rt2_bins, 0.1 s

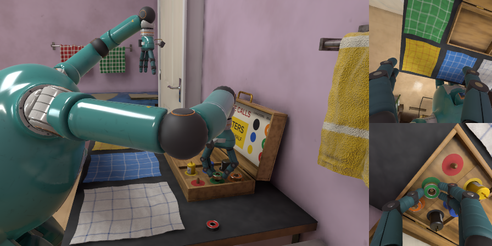R 509 -295 63, 0 1 -100, -55 84 1, 26, tips 0 -21 145, 12 22 146, -12 22 146. L 468 241 347, 0 0 -100, 0 -100 0, 126, tips 0 75 145, 12 -74 147, -12 -74 147. Base. Camera 80 -899 413, 44 86 -25, 89 -45 2

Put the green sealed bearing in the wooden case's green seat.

0 128 128 127 128 128 128 232 128 128 128 128 128 128 128 128 128 128 128 128 128 128 128 0 128 128 128 128 128 128 128 128 128 128 128 128
